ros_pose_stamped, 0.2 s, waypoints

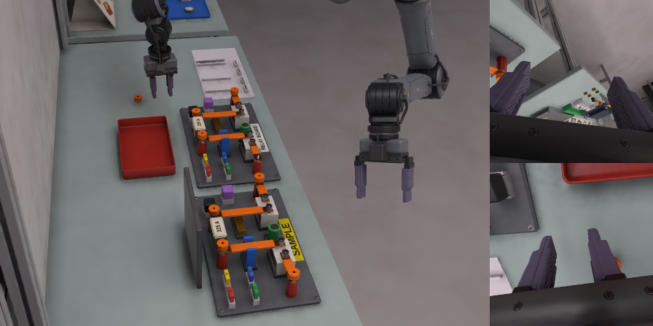R 322 -342 85, 0 0 -100, 89 -45 -1, 40. L 363 505 237, 31 41 -86, -26 90 34, 94. Base. Camera 1312 992 1098, -57 -55 -61, -72 69 5
right_pose: {position: {x: 0.3222, y: -0.3422, z: 0.0851}, orientation: {x: -0.851, y: -0.526, z: 0.001, w: 0.002}}
right_gripper: {position: 0.0400}
left_pose: {position: {x: 0.3629, y: 0.5052, z: 0.2369}, orientation: {x: -0.100, y: 0.958, z: 0.196, w: 0.183}}
left_gripper: {position: 0.0940}
base: {forward: 0.0000, left: 0.0000, turn_left: 0.000}

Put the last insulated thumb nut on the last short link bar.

right_pose: {position: {x: 0.3281, y: -0.3918, z: 0.0701}, orientation: {x: -0.847, y: -0.531, z: 0.001, w: 0.000}}
left_pose: {position: {x: 0.3632, y: 0.5054, z: 0.2369}, orientation: {x: -0.100, y: 0.958, z: 0.197, w: 0.183}}
base: {forward: 0.0000, left: 0.0002, turn_left: 0.000}
